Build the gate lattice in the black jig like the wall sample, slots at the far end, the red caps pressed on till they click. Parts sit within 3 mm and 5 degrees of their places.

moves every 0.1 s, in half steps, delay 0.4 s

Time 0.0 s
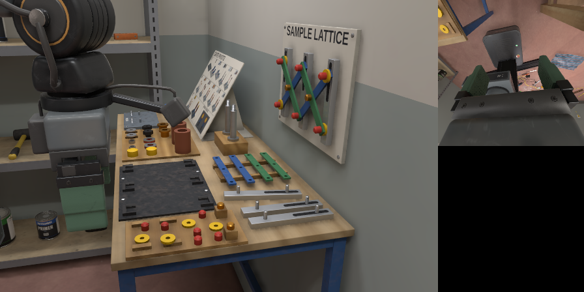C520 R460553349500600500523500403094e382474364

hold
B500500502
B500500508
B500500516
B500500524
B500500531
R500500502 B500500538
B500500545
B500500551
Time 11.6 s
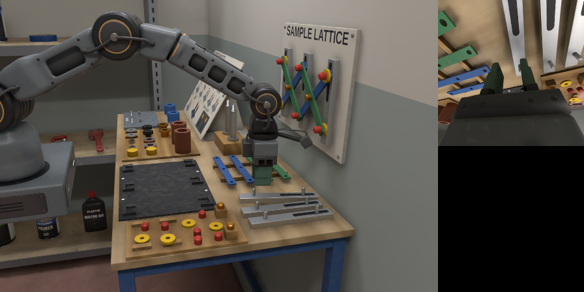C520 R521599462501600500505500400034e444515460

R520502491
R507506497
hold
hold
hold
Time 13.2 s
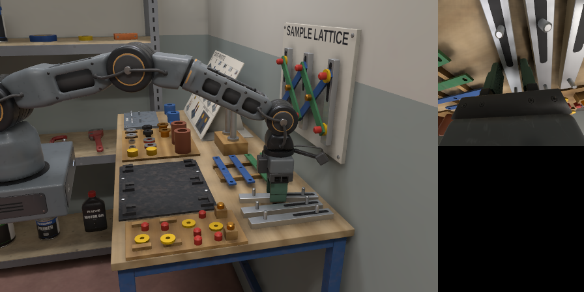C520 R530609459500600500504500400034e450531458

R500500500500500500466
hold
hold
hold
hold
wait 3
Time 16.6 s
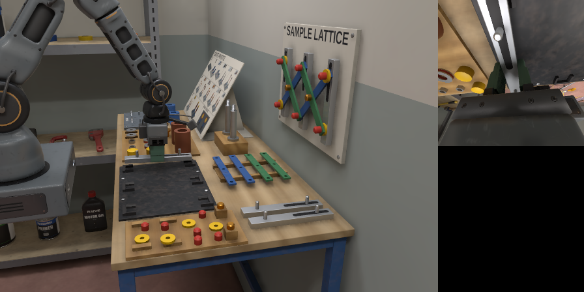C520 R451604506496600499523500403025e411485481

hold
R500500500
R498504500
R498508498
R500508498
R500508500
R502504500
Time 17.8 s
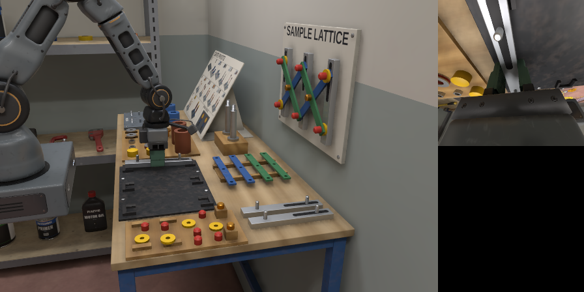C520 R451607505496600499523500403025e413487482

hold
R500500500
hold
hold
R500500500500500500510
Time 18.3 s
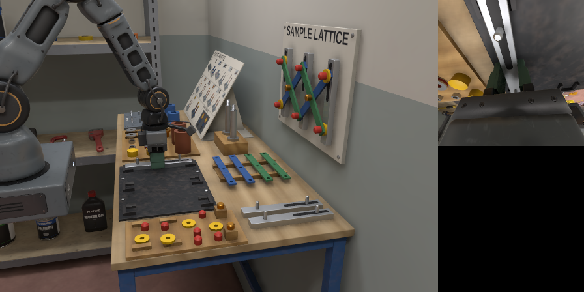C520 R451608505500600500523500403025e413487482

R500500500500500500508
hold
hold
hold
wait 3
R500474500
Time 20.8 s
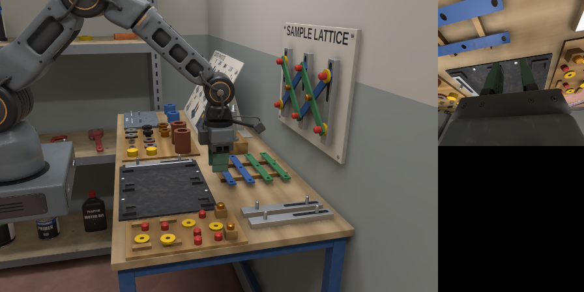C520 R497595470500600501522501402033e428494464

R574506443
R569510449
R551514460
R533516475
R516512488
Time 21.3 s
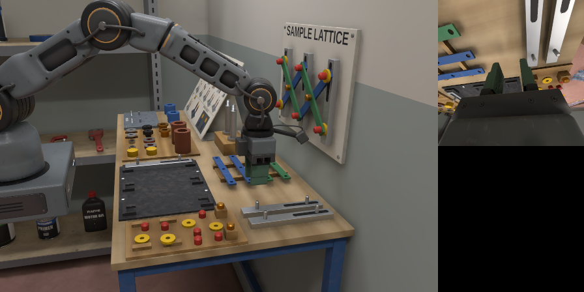C520 R519595452500600501521501402033e441509456

R507508497
R502504500
hold
hold
hold
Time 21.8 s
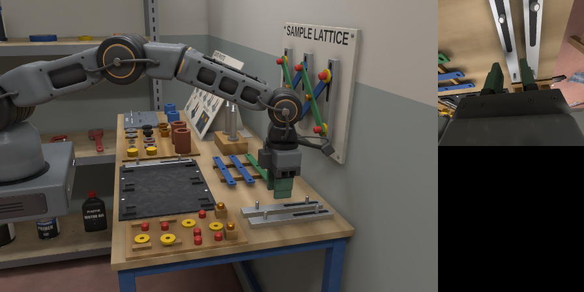C520 R530599444500600501521501402033e448526452

hold
R500524500
R500546500
R500546500
R500534500
R500522500
R500510500
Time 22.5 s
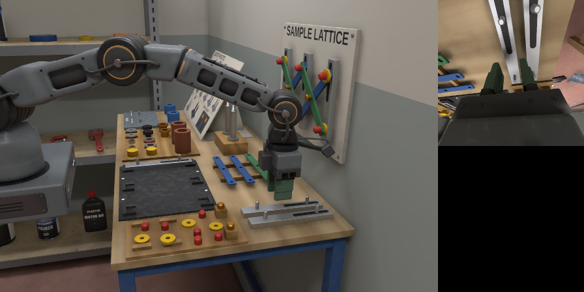C520 R530601445500600501521501402033e449527452

hold
hold
R500500500500500500467
hold
hold
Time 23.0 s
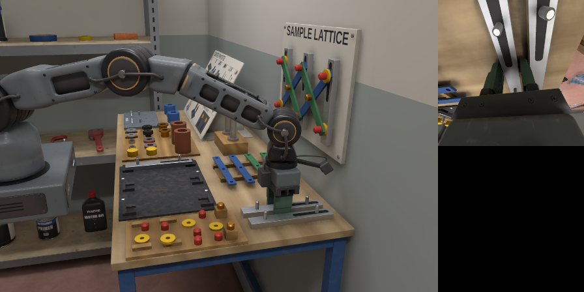C520 R530609445500600501521501402033e450532452

hold
hold
hold
hold
hold
R500472500
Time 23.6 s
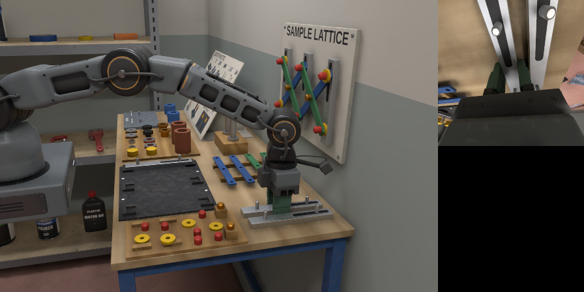C520 R530609445500600501521500402025e450532452

R496446501
R476432512
R452438522
R426460532498500502500
R408484540
R402496543499498504500
R402498543
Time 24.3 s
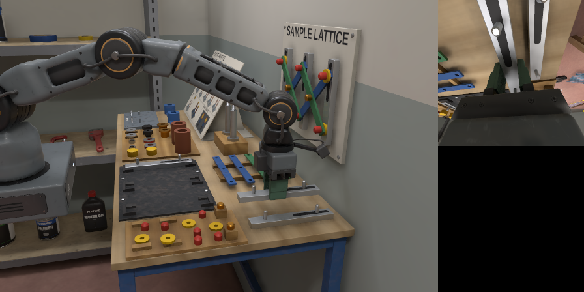C520 R526598446501600501521500402025e447523452

R402500543
R402500543
R402498543501498504500
R402498541
R404500541499498504500
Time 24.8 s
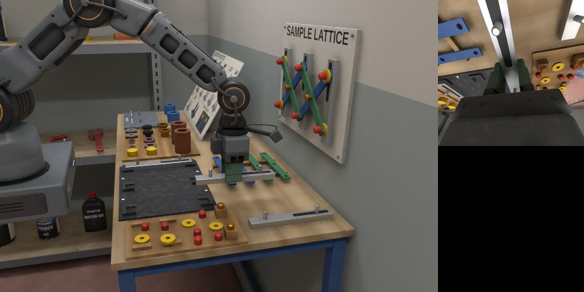C520 R500595458499600499521500402025e433499458

R404504543
R410516540
R420528533
R443532523
R469530513500500502500
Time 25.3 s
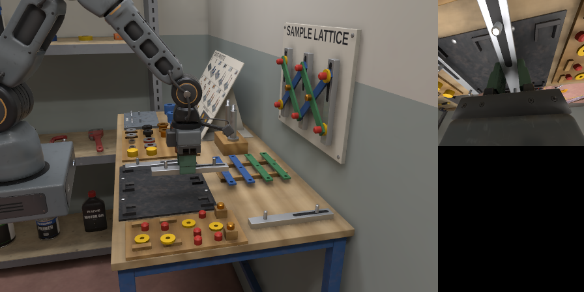C520 R473595469497600499523500403025e418486463

R487522506
R496510501
R500502500
hold
hold
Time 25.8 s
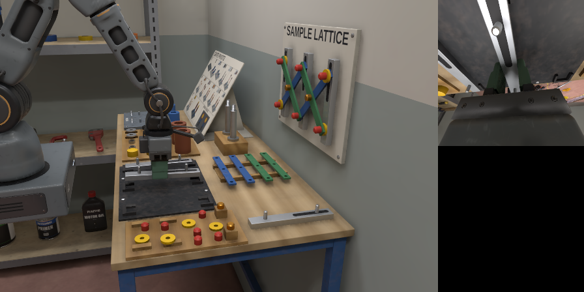C520 R457603476496600499523500403025e413483467

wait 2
R500502500
R500504498
R500506498502500500500
R500508500
R500508500
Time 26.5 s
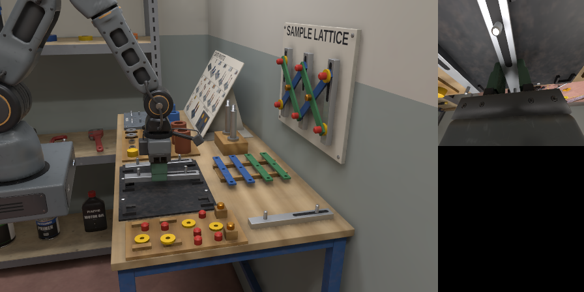C520 R457604476496600499523500403025e414484467

R504506501
hold
R502504500501500496500
R502506500501500492500
R500506500
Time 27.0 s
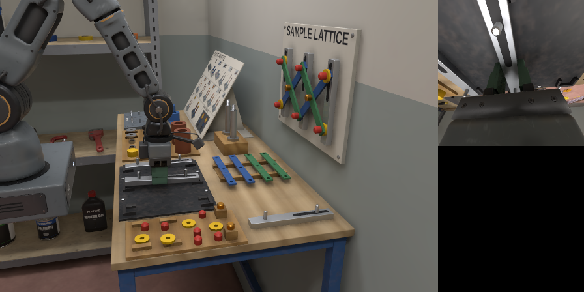C520 R457606476496600500523501403025e416485467

R500504500500500498500
hold
hold
R500502500500500500510
R500502500500500500508
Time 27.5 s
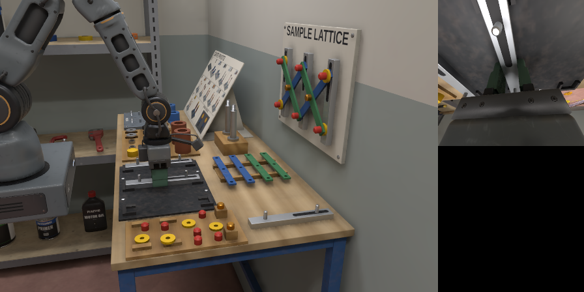C520 R457608476499600500523500403025e416485467

hold
hold
hold
hold
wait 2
R498474500
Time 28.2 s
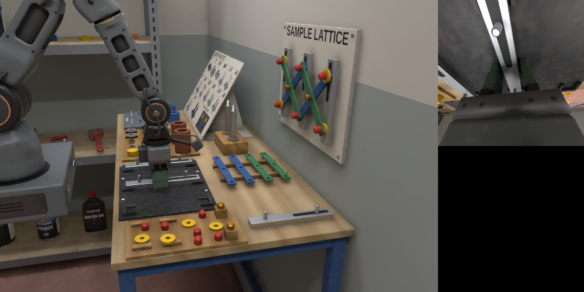C520 R457608476500600500523500403033e416485467

R502448498
R522440487
R549448474
R571468463
R582490457
R587500453
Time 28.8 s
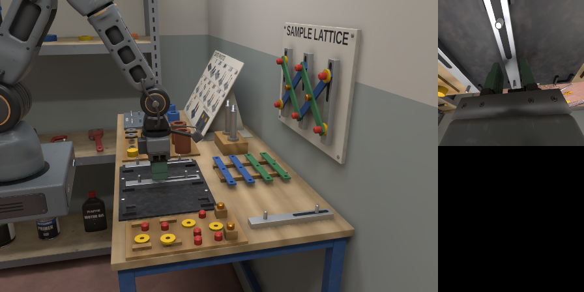C520 R458601476500600500523500403033e412482466

R587500452
R587500452
R589502452
R589502454
R587500453
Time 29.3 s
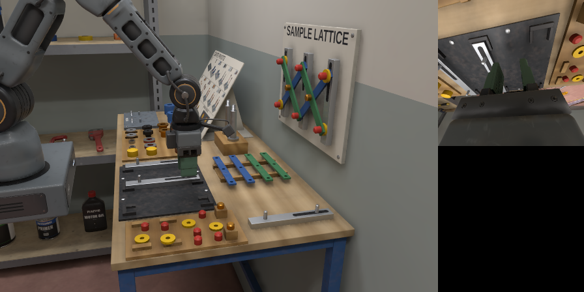C520 R479595464499600501523501403033e417485461

R587500453
R587502453
R587502453
R587502453
R582506457
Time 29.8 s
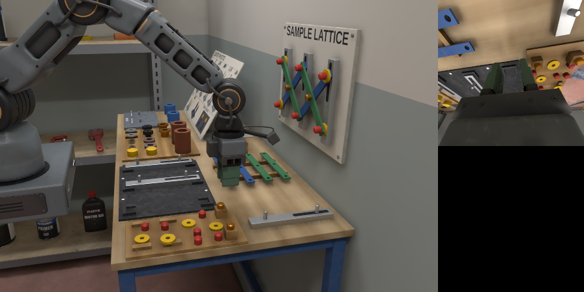C520 R503595451499600501523501403033e432498456

R573510461
R557512471
R540516480
R522514489498502498500
R509510497
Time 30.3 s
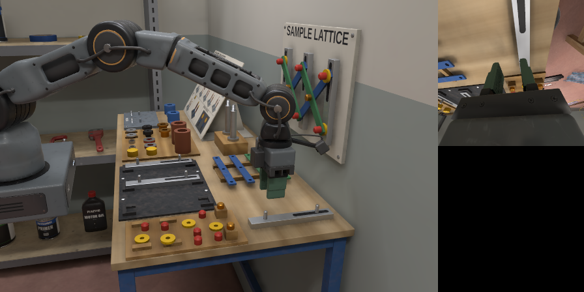C520 R527596438499600501523501403033e446519449

hold
hold
hold
hold
hold
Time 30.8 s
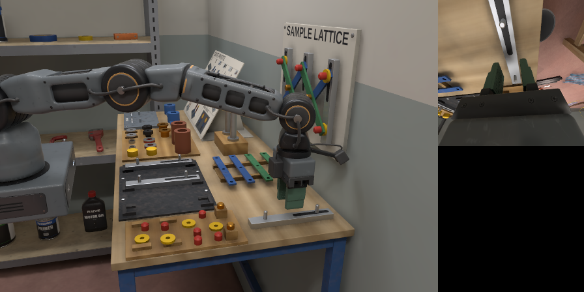C520 R534599434500600500522500403033e451539447

R500522498
R500544498
R500546500
R502534500
R500522500
R500510500
R500502500
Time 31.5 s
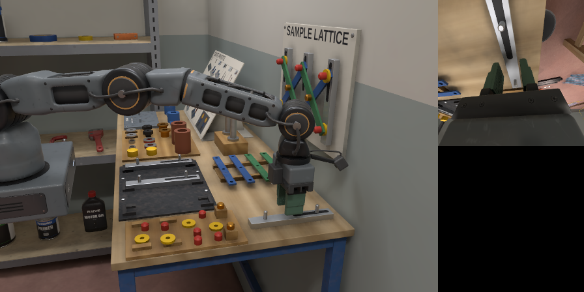C520 R534604434500600500522500403033e451541447

hold
hold
R500500500500500500467
hold
hold
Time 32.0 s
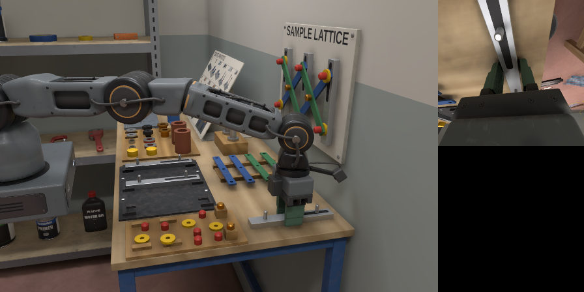C520 R534609434500600500522500403033e452545447

hold
hold
hold
hold
hold
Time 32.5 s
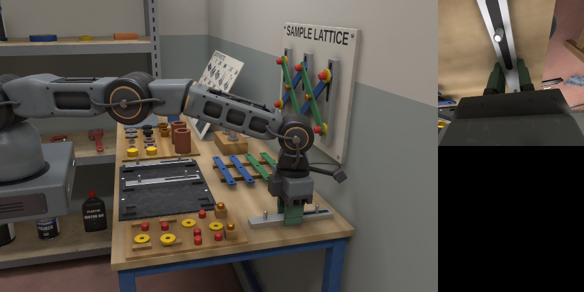C520 R534609434500600500522500403025e452545447

R500474500
R496448499
R481434503
R463438506
R443458511500498502500
R425482514
R414496516
R406498517
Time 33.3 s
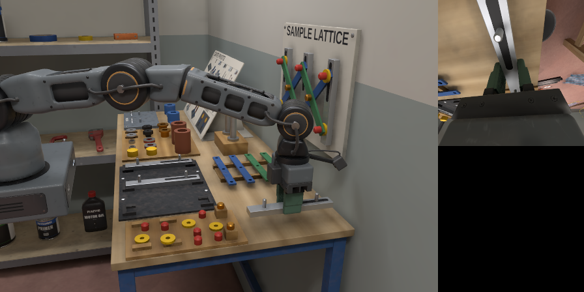C520 R533601434500600500522500403025e450535447

R404500519501500504500
R404500519
R404500519499500504500
R404498517499500504500
R404500517499500504500
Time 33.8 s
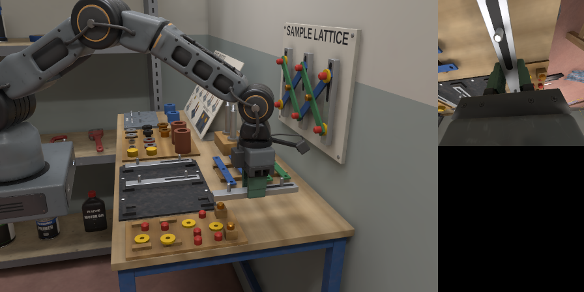C520 R512595438500600500523500403025e438506449

R406504517499500504500
R410512518499498504500
R417524515
R438532510
R463532506
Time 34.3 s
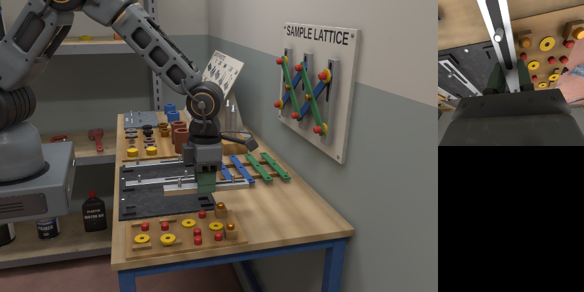C520 R485595443498600500523500403025e423490452

R481524503500500502500
R494512501
R500504502
hold
hold
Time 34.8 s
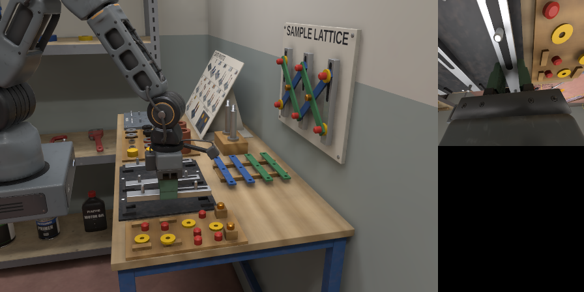C520 R466602447496600499524500403025e417485453

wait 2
R500500498
R498504498
R498508500500502500500
R500510500
R502508500
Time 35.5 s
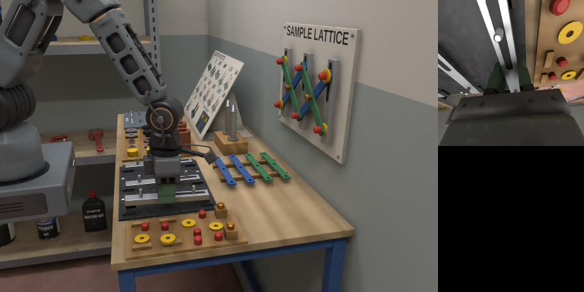C520 R465604447496600499524500403025e418486453

R502506500
R504504501
R504504501500500498500
R502504500501500494500
R500506500501500492500
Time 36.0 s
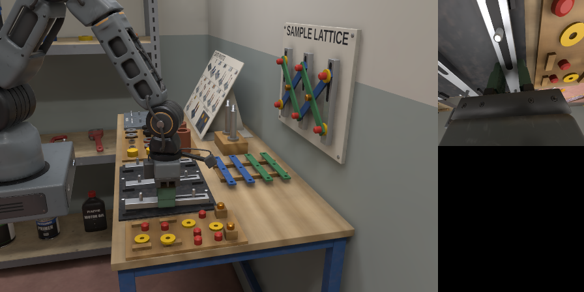C520 R465606447496600499523500403025e420487453

R498506500
hold
hold
hold
R500500500502500500510
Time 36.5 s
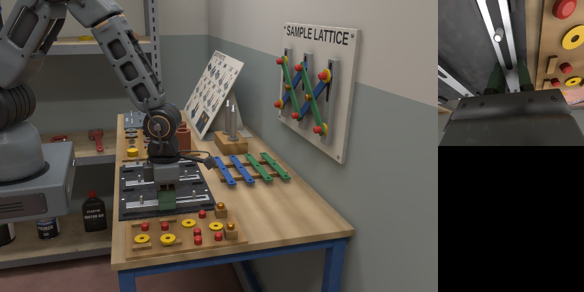C520 R466608447500600500523500403025e420487453

R500500500502500500508
hold
hold
hold
hold
hold
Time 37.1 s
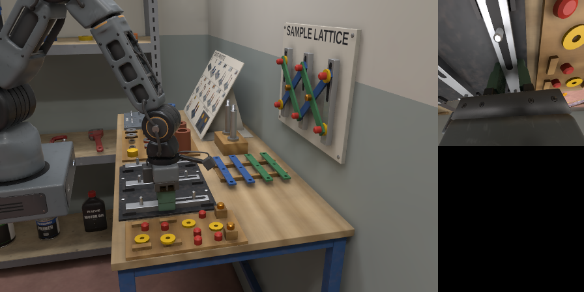C520 R466608447500600501523501403025e420488453

hold
R500480500
R500456498
R508442487
R520444475500500500504
R534464455
R542488440
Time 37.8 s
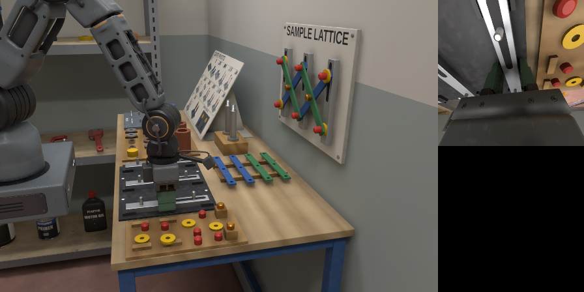C520 R466607447500600501523501403033e419487453

R547502439
R544510442
R531514457498500500500
R521516473
R510512487
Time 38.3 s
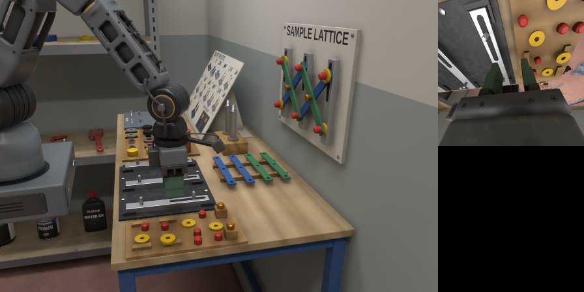C520 R472595438500600501523501403037e415485450

R503508496
hold
hold
hold
hold
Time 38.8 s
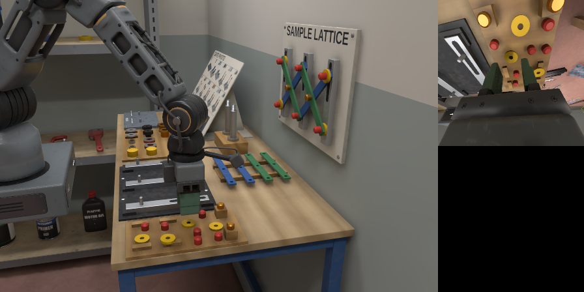C520 R480599427500600500523500403037e422490444

hold
R500520502
R500540502
R500542502
R500530500
R500518500
R500510500
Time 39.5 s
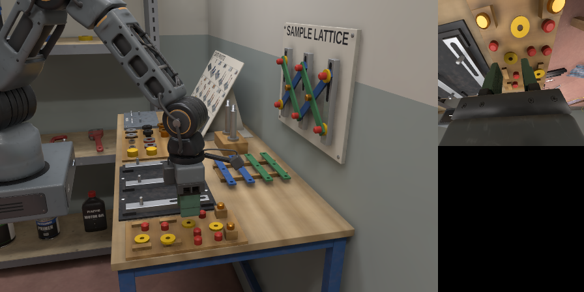C520 R480601427500600500523500403037e423491444

hold
hold
R500498500500500498463
hold
R500500500500500500500
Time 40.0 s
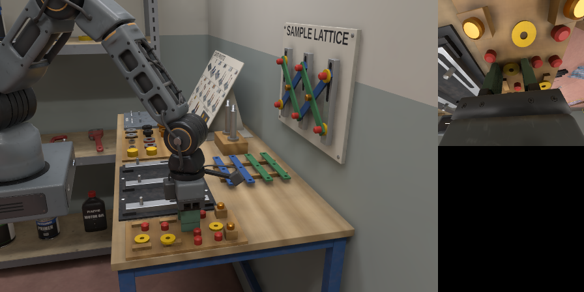C520 R480608428500600500523500403037e427495443

hold
hold
hold
hold
hold
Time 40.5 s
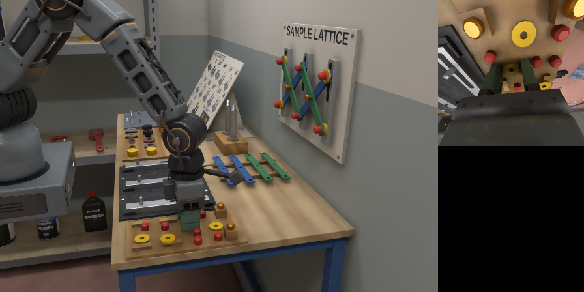C520 R480608428501600500523500403037e427495443

R500472500
R499446504
R492442533
R489454565
R488474587
R484492599
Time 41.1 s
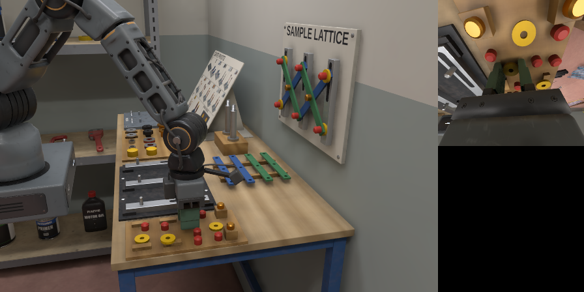C520 R480606428500600500523500403028e426493444

R483500605
R483502605
R485502605
R485500605
R483500605
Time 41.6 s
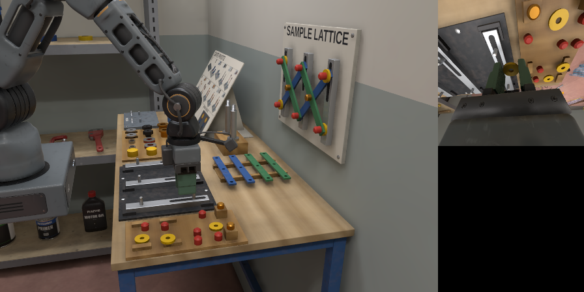C520 R477596446500600500523500403028e418486453

R483502603
R485502603
R485502605
R485504601
R487506591
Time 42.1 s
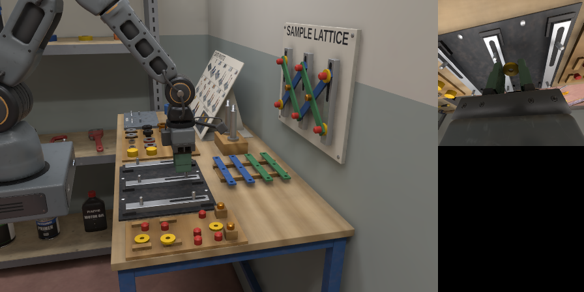C520 R472596475500600500523500403028e415484466

R491508569
R492510547
R496510524
R501508506
hold
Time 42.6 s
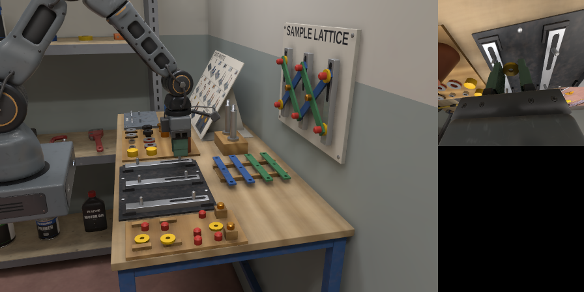C520 R468597503500600500523500403028e415486478

hold
R500500500
hold
hold
R500502500
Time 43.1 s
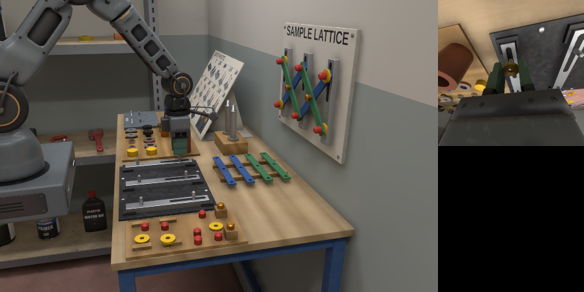C520 R467599509500600500523500403028e416488481

R500506500
R500508500
R500510500
R500512500
R500512500
R500510500
R500510500
R500510500
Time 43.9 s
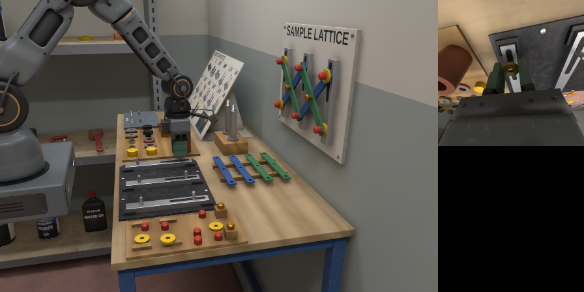C520 R467601509500600500523500403028e417489482

R500510500
R500512500
R500510500
hold
hold
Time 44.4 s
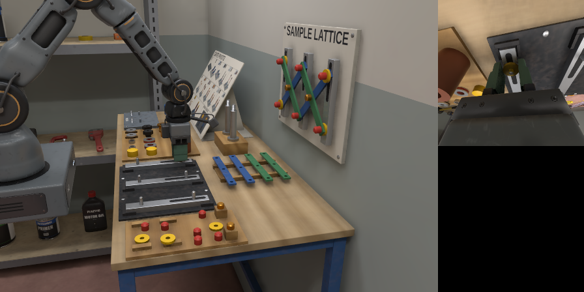C520 R467604509500600500523500403028e418490483

R500500500500500500510
R500500500500500500508
hold
hold
hold
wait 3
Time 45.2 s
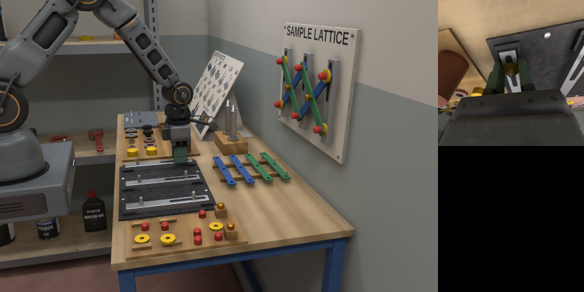C520 R467605509500600500523500403031e419491483

R500472498
R499446492
R501450456
R503468417
R505484395
R506494391
R505500393
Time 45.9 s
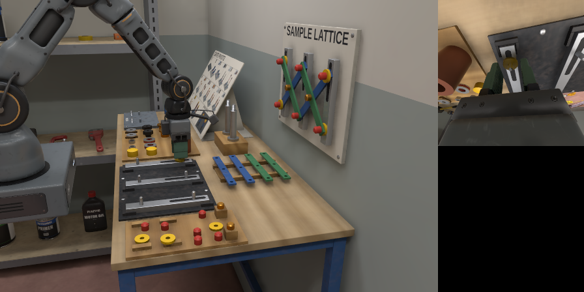C520 R467599509500600500523500403036e416488481

R505502393
R504500391
R504500389
R506502391
R506502391
